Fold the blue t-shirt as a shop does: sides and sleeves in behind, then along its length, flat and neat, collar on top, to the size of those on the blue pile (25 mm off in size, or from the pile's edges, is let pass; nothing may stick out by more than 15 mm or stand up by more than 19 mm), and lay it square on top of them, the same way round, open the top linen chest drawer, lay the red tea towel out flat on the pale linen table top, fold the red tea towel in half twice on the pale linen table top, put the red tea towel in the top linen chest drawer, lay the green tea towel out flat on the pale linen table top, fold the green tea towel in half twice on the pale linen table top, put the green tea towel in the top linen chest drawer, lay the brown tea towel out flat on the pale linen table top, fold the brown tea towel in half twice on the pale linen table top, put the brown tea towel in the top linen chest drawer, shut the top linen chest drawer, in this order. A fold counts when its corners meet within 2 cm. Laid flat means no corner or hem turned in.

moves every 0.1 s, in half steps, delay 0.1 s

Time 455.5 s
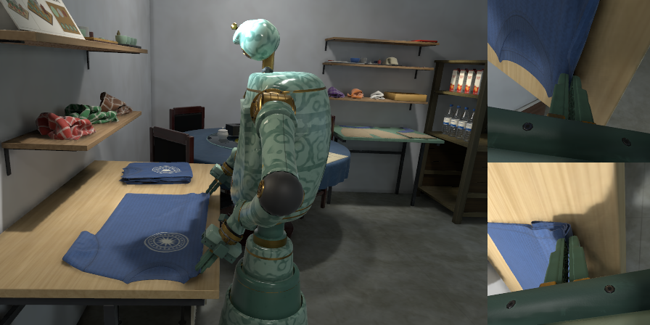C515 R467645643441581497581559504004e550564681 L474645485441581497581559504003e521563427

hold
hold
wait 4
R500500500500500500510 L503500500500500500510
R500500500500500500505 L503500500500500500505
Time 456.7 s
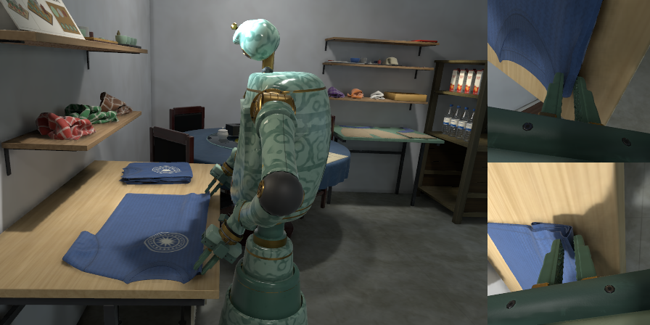C515 R467645643441581497581559504015e550565681 L474645485441581497581559504015e521563427

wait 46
R500500500500500500507 L500498500500500500507
hold
hold
hold
R503496500 L504498498
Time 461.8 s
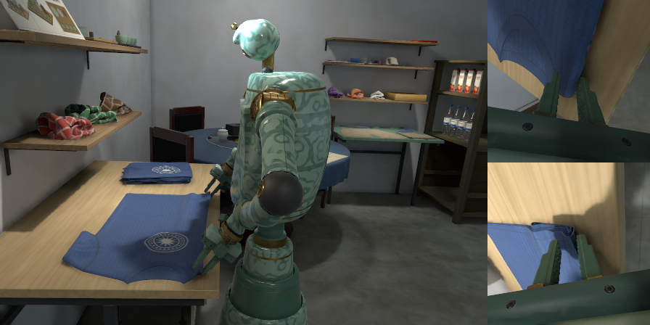C515 R467645643441581497581559504022e550565681 L474645485441581497581559504022e521563427

R508492500 L510492501
R516484501 L516484501
R523476502 L523478499
R524472501 L524472501
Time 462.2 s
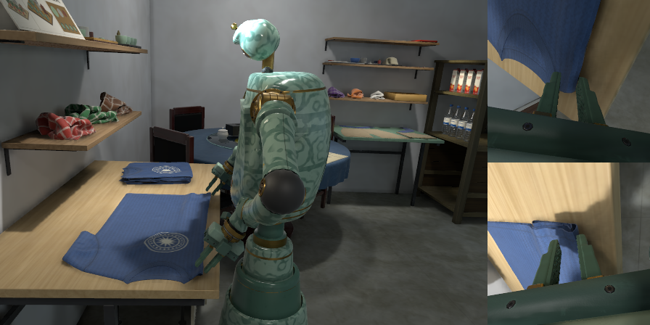C515 R470642643441581497581559503022e552561682 L477642485441581497581559504022e522561426

R520468499 L520468502
R506466500501500496504 L508468500500500494504
R490464499501500484500 L499478501500500492500
R486472498501500482500 L496490502
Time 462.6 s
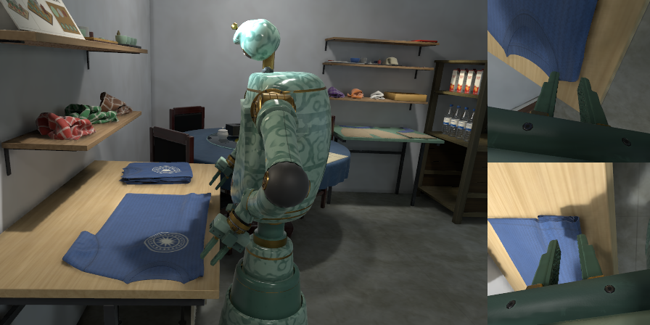C515 R472635643445584497584555504026e550555686 L480636485444583497583556504026e522557424

R491486497
hold
L501498499
hold
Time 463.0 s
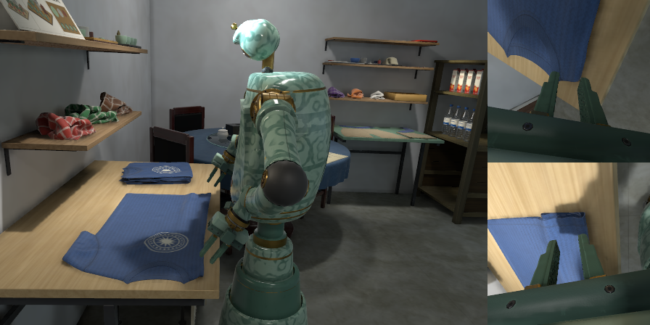C515 R471633642449586498586551504026e546553688 L479636485444583497583556504026e522557424

hold
hold
hold
R477504498500500494503 L473504499501500493503
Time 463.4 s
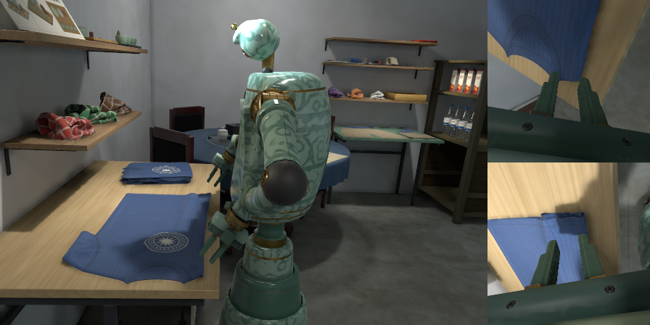C515 R470633642449586498586551504026e546554688 L479636485444583497583556504026e522556424

R450506497500500489505 L443506499501500487506
R435506496500498486500 L428504500501500484500
R436504497501500484503e417524512 L429502502501500484500e458510507
R440500496500500486500e431532500 L434500500501500484500e456512508
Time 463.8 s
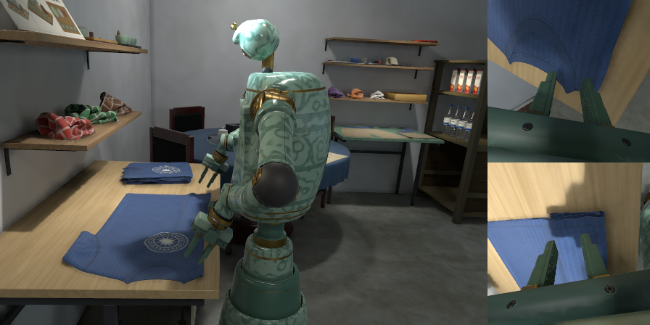C515 R458634642457590498590543504034e529558691 L466637485453588498588547504032e515558425

R439498495500500486500e438538493 L434498500501500484505
R435492493501500484500e436544486 L432490502502500480500
R432480490500498483505e434546479 L431478506501500479500
R430466489501498482500 L431464509501500479500
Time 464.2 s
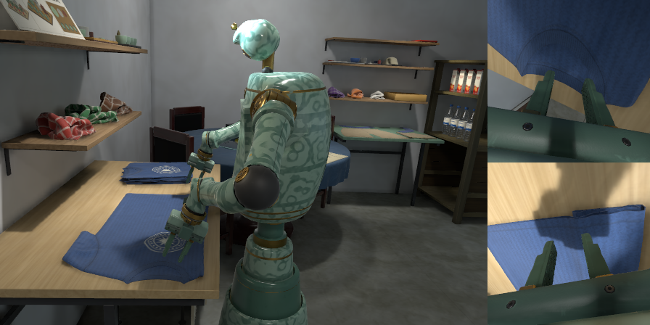C515 R445633640468595499595532504039e516568688 L451635486465594498594535504037e506561427

R430454486501500482503 L432450510502500477505
R435446485501500482500 L437440512502500477500
R442444486501500482500 L444438513502500477500
R449440487500500483500 L449436513501500479500
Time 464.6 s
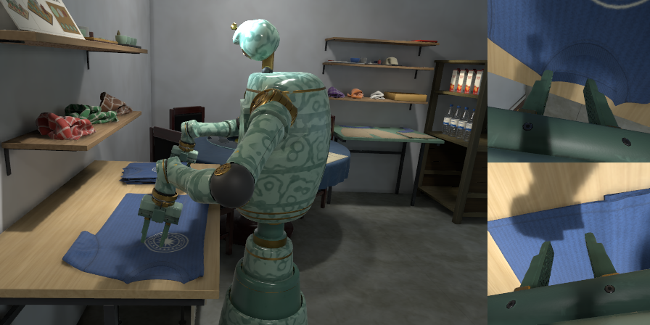C515 R431622637482598499598518505042e498573683 L438624488481598500598519504042e492561432

R456440488500500483500 L456436511501500482503
R461434488501500484500 L462430511501500484500
R464430488501500484504 L465426511501500484500
R469424490500500486500 L468422511501500484500
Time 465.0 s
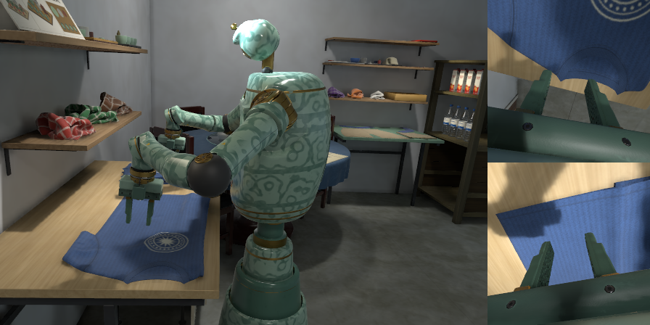C515 R422609635493600500600507505046e481568679 L429609490493600500600507504045e480556436

R476428491500500486500 L475424509500500486500
R489452495 L487450507500500492500
R497482497500500497500
hold
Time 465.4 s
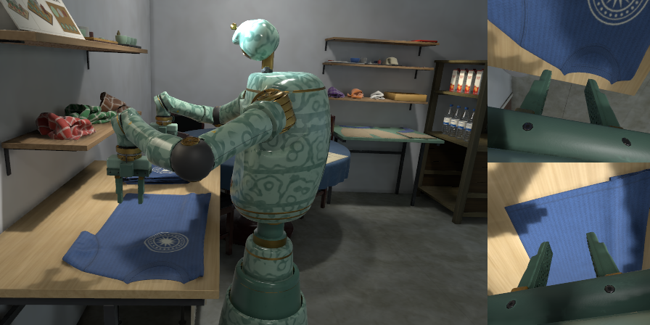C515 R419599634500600500600500505046e474561678 L425599491500600500600500504045e474550439

L501500499
hold
R500498500
hold
hold
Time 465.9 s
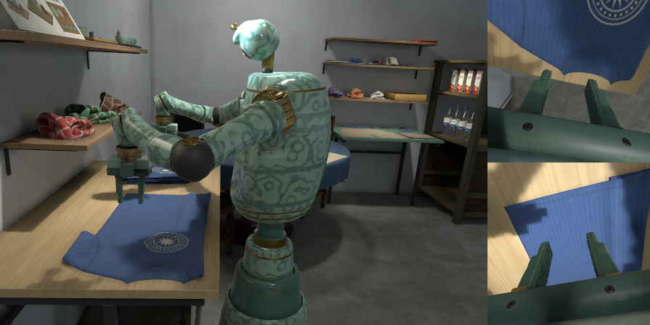C515 R419598634500600500600500505046e473561678 L425599491500600500600500504045e474550438

hold
R479534505e497532480 L479534493
R458568507 L459568486
R451584508 L450582483
R454578508500500500497 L453578483
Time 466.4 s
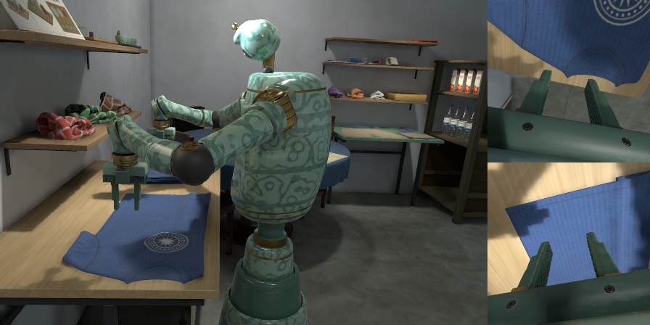C515 R413608634500600500600500505046e472570672 L420608489500600500600500504045e473557442

R462576508 L463576484
R468574508 L467574485499498501497
R472572506 L470572488499498501497
R476572508 L476570491
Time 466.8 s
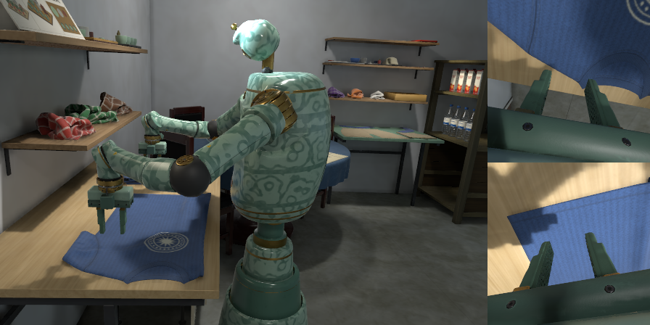C515 R405624636501600499600499505043e471577663 L412624486501600500600499505042e471565448

R480570506502500504500e503530467 L483570492
R487566505e503528470 L486566492
R492564503 L489564495
R493558504 L493558496
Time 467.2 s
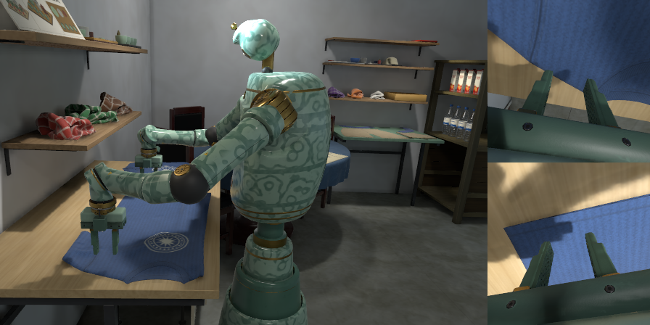C515 R402638637501600500600499505043e471583657 L408639484501600500600499505042e471571453

R497538503 L496536499
hold
hold
R500498500
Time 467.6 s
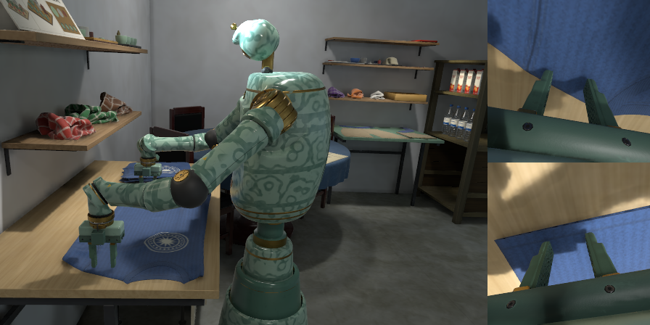C515 R401645638500600500600500505043e471584656 L407645484500600500600500505042e471573455

L500500500
R500506500 L500506497
R501512499 L501512496
R501516499 L501516496
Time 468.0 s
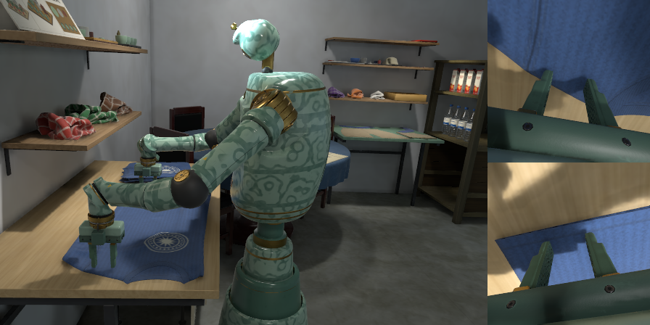C515 R401646638500600500600500505043e471584655 L407646484500600500600500505042e471573455

R501514499 L500516497
R501512499 L501512499
R500510500 L501508501
R501506501500500500497
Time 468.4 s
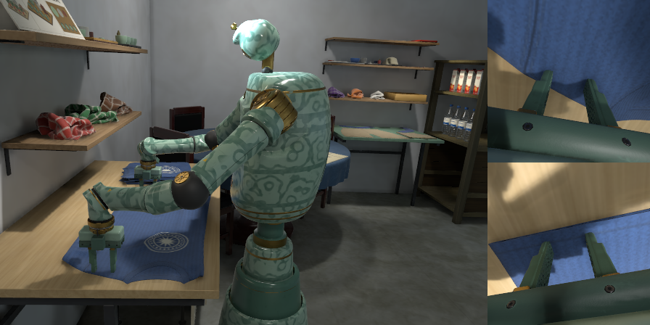C515 R401649637500600500600500505043e471585654 L407649483500600500600500505042e471574456

R501506501500500500509
hold
hold
hold
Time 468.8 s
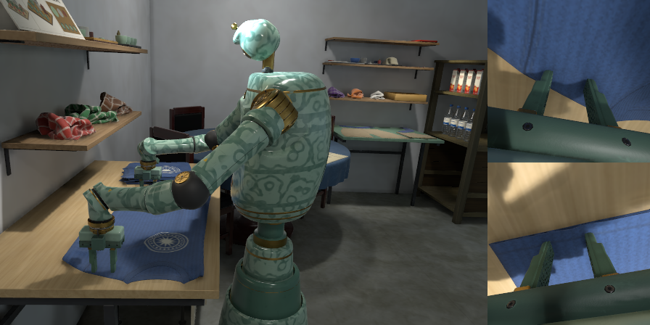C515 R401649637500600500600500505042e471585654 L407649483500600500600500505042e471574456

hold
R500504500500500500495 L501506499500500500495
hold
hold
R500504500500502500497
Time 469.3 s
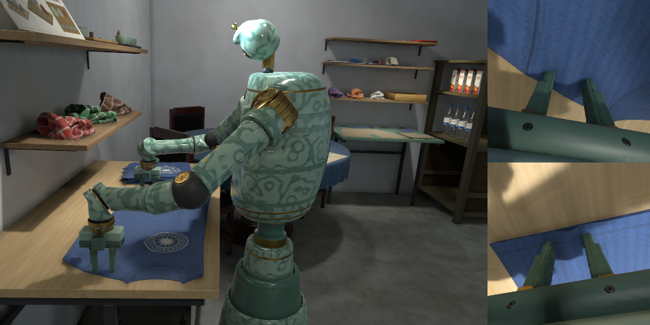C515 R401649637500600500600500505037e471585654 L407649483500600500600500505037e471574456

hold
hold
R500504500500500500497 L500506500500500500494
hold
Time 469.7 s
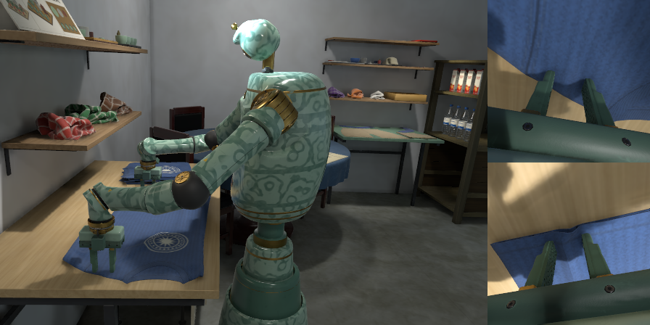C515 R401649637500600500600500505032e471585654 L407649483500600500600500505031e471574456

hold
hold
R500504500500500500494 L501506499500500500495
hold
R501506501500500500495 L501506499500500500494
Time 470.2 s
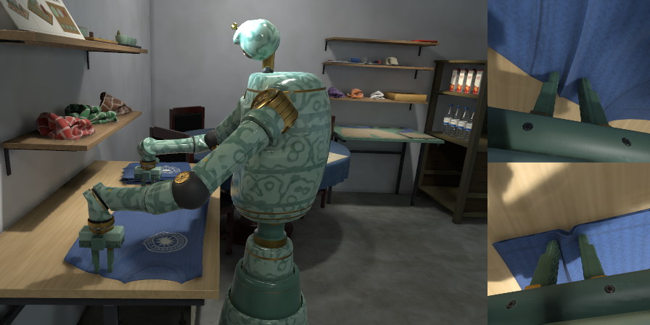C515 R401649637501600500600499505026e471585654 L407649483500600500600500505027e471574456

hold
hold
R500504500500500500494 L501506499500500500495
hold
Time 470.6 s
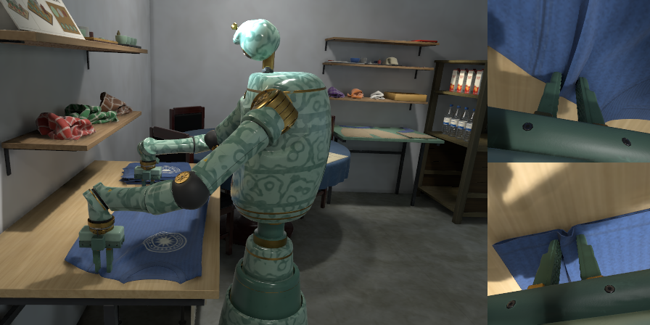C515 R401649637500600500600500505016e471585654 L407649483500600500600500505016e471574456

hold
hold
R500506500500500500495 L501506499500500500494
hold
R501504501500500500497
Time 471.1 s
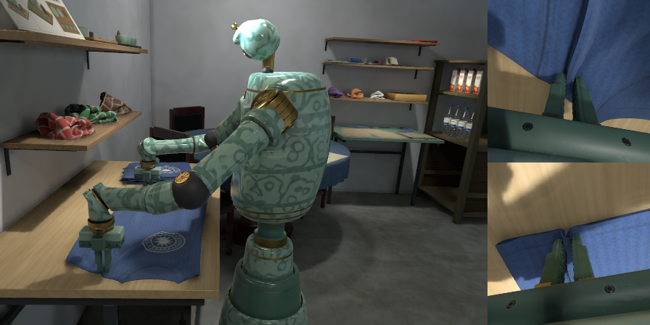C515 R401649637500600500600500505011e471585654 L407649483500600500600500505011e471574456

hold
R500504500500500500497 L501506499499500499497
L501506499500500500497
R500504500500500500504
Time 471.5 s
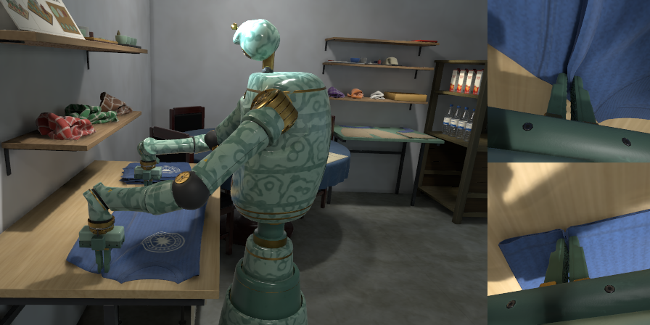C515 R401649637500600500600500505004e471585654 L407649483500600500600500504007e471574456

hold
hold
R501504501500500500495
hold
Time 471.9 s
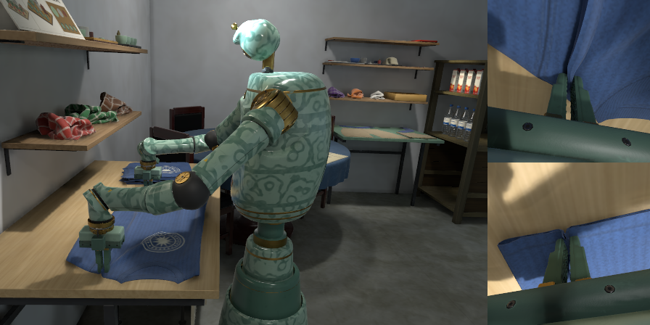C515 R401649637500600500600500505006e471585654 L407649483500600501600500504007e471574456

hold
hold
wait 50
R503490503 L506490497
R507476504 L508476497
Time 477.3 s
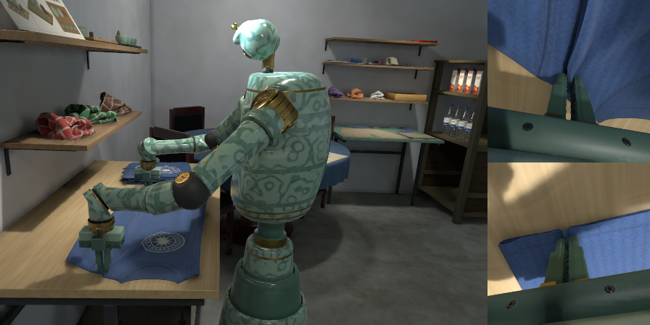C515 R401649637500600500600500505004e471585655 L407649483500600501600500504007e471574455

R509464505 L510466496500500500495
R511462505 L513462495
R513462507 L513462495
R514462505 L511462497
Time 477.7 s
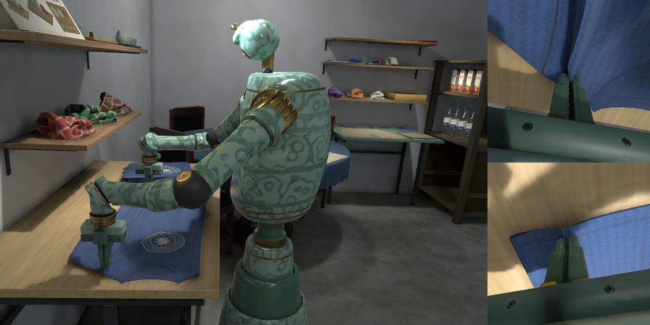C515 R403641638500600500600500505004e473583659 L409641482500600500600500504003e473571451

R514464502 L514462500
R516462501 L517460500
R517460502 L518460498
R520460502 L520460499
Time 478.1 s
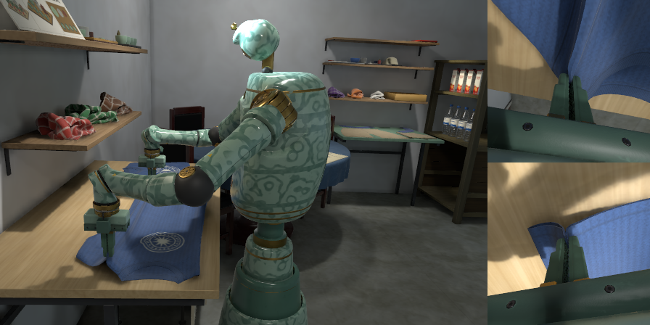C515 R406633639500600500600500505004e475581664 L412633482499600500600501504003e475567446

R523458502 L523460499
R526458502 L524458501
R527458501 L525456499
R528456502 L527456501
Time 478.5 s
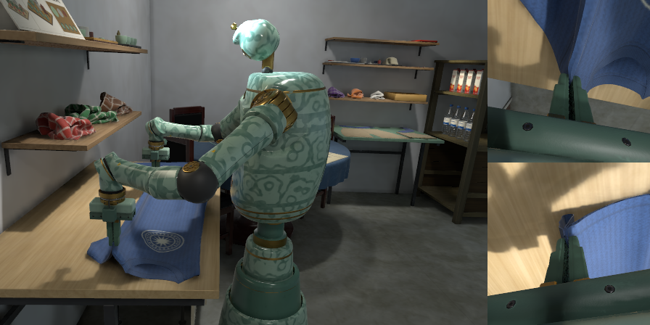C515 R411625639499600500600501505004e477577669 L417625482499600501600501504003e477563442

R531456502 L530456501
R531458502 L531458499
R531458502e511478524 L533458501
R533458503 L531460502
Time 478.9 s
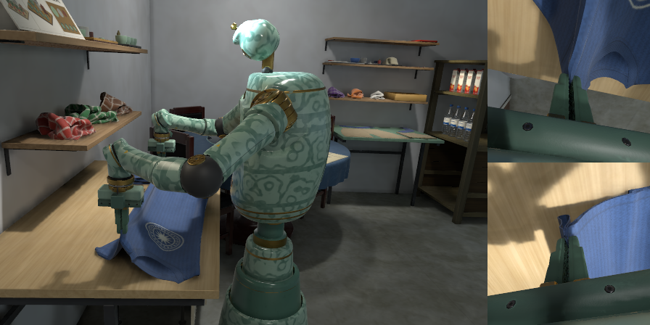C515 R417615640499600500600501505004e480572675 L423615483499600501600501504003e480558437

R534462502 L531462502
R534462502500500497500 L533462501
R534464502 L535464500500500497500
R534464502500500497500 L535466500498500496500
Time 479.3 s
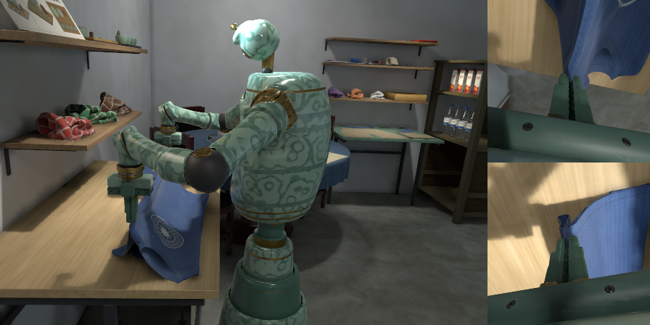C515 R424607640500600500600500505004e482565681 L430607483499600501600500505003e483553433

R537466502500500494500 L535468500
R540466502 L538468500500500497500
R540468502 L538468500501500496500
R540470502500500497500 L540468502500500494500
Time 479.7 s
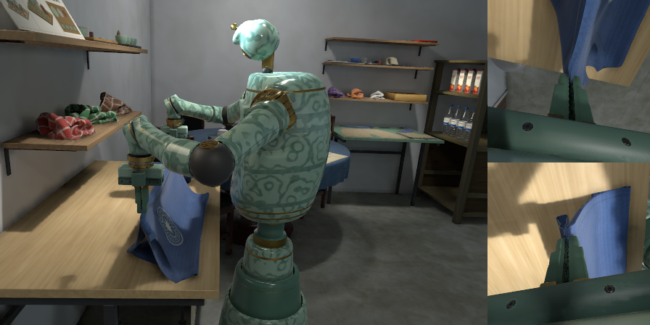C515 R431600640502600500600498505004e486558686 L437600483501600500600499505003e486548430

R538472503500500494500 L540472502
R541474503 L540474502500500497500
R541476503498500496500 L538478500501500496500
R540478502500500494500 L541480500500500494500
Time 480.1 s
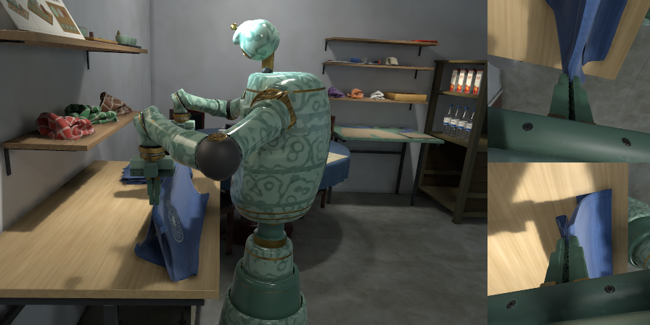C515 R439594641504600500600496505004e490552690 L446594484503600500600497505003e490544428

R540482502 L540482502500500494500
R538486503500500494500 L537484502500500494500
R540486502500500492500 L538486500501500493500
R538486503501500493500 L538488500501500493500
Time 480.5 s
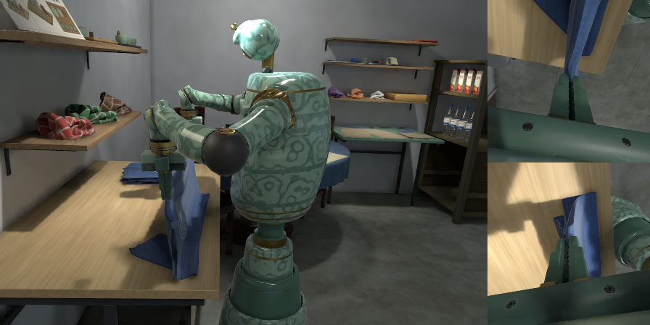C515 R448591641507600500600493505004e494546693 L454591484507600501600493505003e493541426

R538488503501500493500 L538490500498500493500
R540492502500500494500 L538490500498500493500
R540494502500500494500 L540492502501500493500
R537494502500500494500 L537494502501500493500
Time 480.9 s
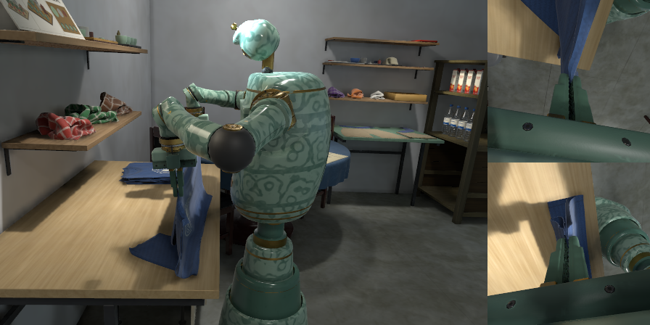C515 R456589642511599501599489505004e499540695 L462589484512599501599488505003e496539424

R523496502500500494500 L523498499
hold
L500500500
hold
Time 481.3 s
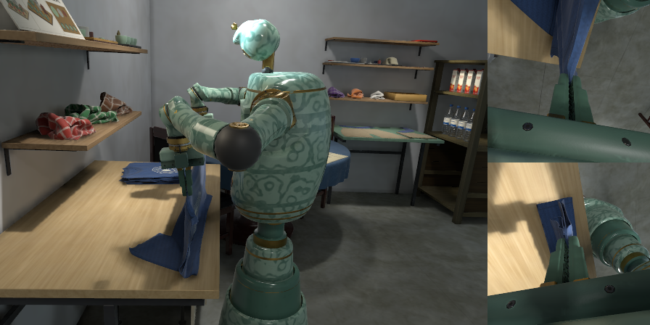C515 R460588642514599500599486505004e500539695 L466588485514599501599486505003e498539424

hold
hold
hold
hold
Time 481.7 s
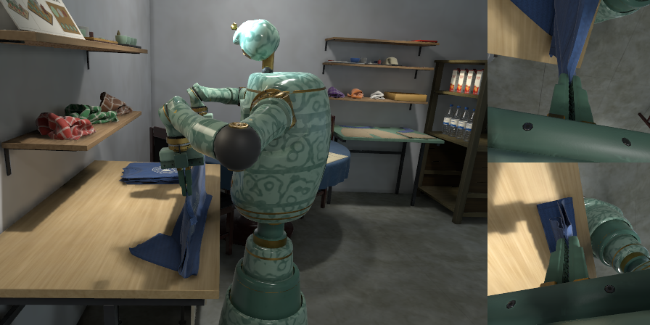C515 R460588642514599500599486505004e500539695 L466588485514599501599486505003e498539424

hold
hold
hold
hold
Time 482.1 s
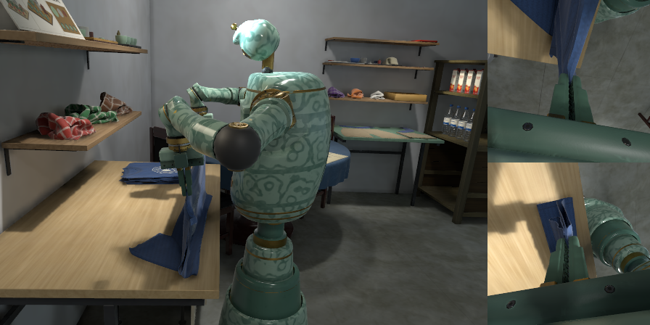C515 R460588642514599500599486505004e500539695 L466588485514599501599486505003e498539424

hold
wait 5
R497508500 L496508499
R492516500 L490516499
R487520499 L486522500
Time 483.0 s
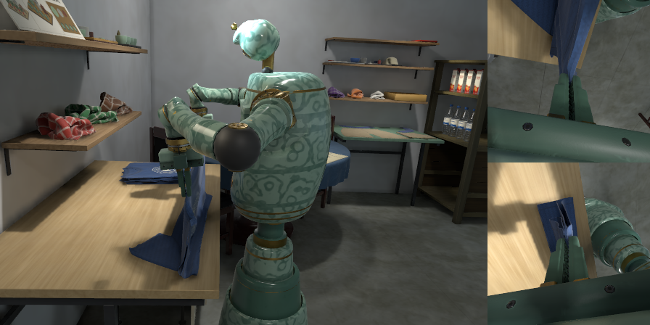C515 R459590642514599500599486505003e499540695 L465590485514599501599486505003e497540424

R484522499 L484522499
R483524500e488530492 L483522498
R482526499 L482524499
R480526498 L479526499500500500500
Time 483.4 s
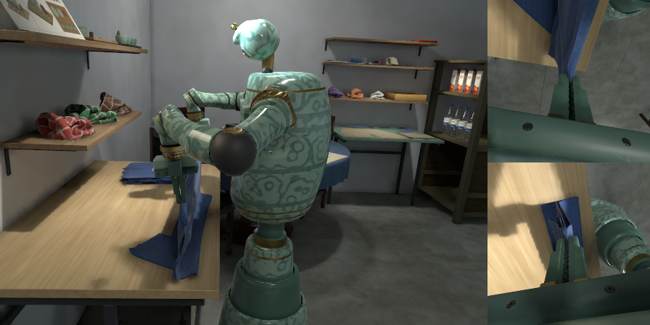C515 R455595642514599500599486505003e497546694 L461595484514599501599486505003e495542425

R476528499501500499500 L476528499499500499500
R473530499500500497500 L473530499500500497500
R470532499500500497500 L472532498500500497500
R469534498500500497500 L469534498500500497500
